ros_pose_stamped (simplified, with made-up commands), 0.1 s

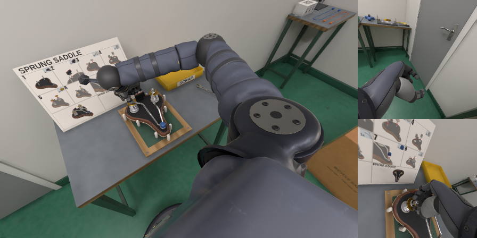R 565 -281 929, 0 1 -100, 60 -80 0, 5, tips 8 32 124, 23 61 126, 7 44 71, -10 40 63, -22 41 57. L 535 303 931, 68 -31 -67, -41 -91 0, 19, tips 15 -23 125, 15 -70 125, 7 -44 74, -10 -41 66, -21 -39 60. Base. Head -50 53. Camera 97 -56 1418, 38 -46 -80, -77 -64 0
right_pose: {position: {x: 0.5653, y: -0.2807, z: 0.9293}, orientation: {x: -0.949, y: -0.315, z: -0.002, w: 0.003}}
right_gripper: {position: 0.0053}
right_thumb: {thumb_x: 0.0077, thumb_y: 0.0321, thumb_z: 0.1245}
right_index: {index_x: 0.0235, index_y: 0.0610, index_z: 0.1257}
right_middle: {middle_x: 0.0066, middle_y: 0.0438, middle_z: 0.0714}
right_ring: {ring_x: -0.0095, ring_y: 0.0400, ring_z: 0.0627}
right_little: {little_x: -0.0218, little_y: 0.0410, little_z: 0.0571}
left_pose: {position: {x: 0.5354, y: 0.3028, z: 0.9310}, orientation: {x: 0.892, y: -0.193, z: 0.399, w: 0.087}}
left_gripper: {position: 0.0188}
left_thumb: {thumb_x: 0.0148, thumb_y: -0.0231, thumb_z: 0.1245}
left_index: {index_x: 0.0149, index_y: -0.0702, index_z: 0.1253}
left_middle: {middle_x: 0.0067, middle_y: -0.0437, middle_z: 0.0742}
left_ring: {ring_x: -0.0096, ring_y: -0.0407, ring_z: 0.0660}
left_little: {little_x: -0.0209, little_y: -0.0389, little_z: 0.0598}
base: {forward: 0.0000, left: 0.0000, turn_left: 0.000}
head: {pan: -0.873, tilt: 0.934}

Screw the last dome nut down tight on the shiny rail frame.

right_pose: {position: {x: 0.5653, y: -0.2807, z: 0.9295}, orientation: {x: -0.949, y: -0.315, z: -0.003, w: 0.003}}
right_gripper: {position: 0.0000}
right_thumb: {thumb_x: 0.0048, thumb_y: 0.0397, thumb_z: 0.1239}
right_index: {index_x: 0.0263, index_y: 0.0539, index_z: 0.1251}
right_middle: {middle_x: 0.0066, middle_y: 0.0437, middle_z: 0.0709}
right_little: {little_x: -0.0215, little_y: 0.0410, little_z: 0.0568}
left_pose: {position: {x: 0.5354, y: 0.3029, z: 0.9309}, orientation: {x: 0.892, y: -0.193, z: 0.399, w: 0.087}}
left_gripper: {position: 0.0195}
left_thumb: {thumb_x: 0.0150, thumb_y: -0.0239, thumb_z: 0.1245}
left_index: {index_x: 0.0143, index_y: -0.0702, index_z: 0.1252}
left_middle: {middle_x: 0.0066, middle_y: -0.0437, middle_z: 0.0740}
left_little: {little_x: -0.0207, little_y: -0.0388, little_z: 0.0598}
head: {pan: -0.871, tilt: 0.934}
